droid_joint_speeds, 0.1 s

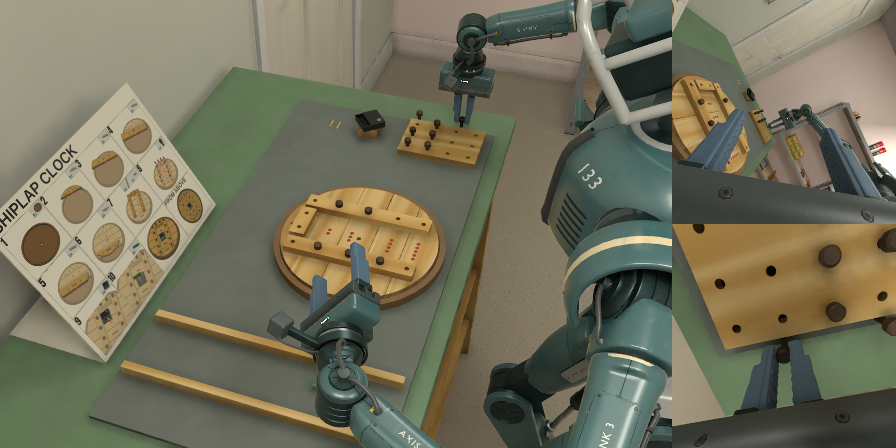R joints 100 95 -117 97 -93 74 -82, 333 -544 45, 0 0 -100, 100 -9 0, 13. L joints 26 71 -31 112 -20 45 -36, 435 182 268, 26 -97 0, -62 -16 77, 73. Torso joints 413. Base. Camera 244 915 1054, 19 -71 -68, -97 -24 -1

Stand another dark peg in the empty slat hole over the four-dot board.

[0.11, 0.10, 0.24, 0.10, -0.01, 0.35, 0.00, 1.00, -0.01, 0.00, 0.01, 0.00, 0.01, 0.00, -0.01, 0.34, 0.000, 0.000, 0.000, 0.00]
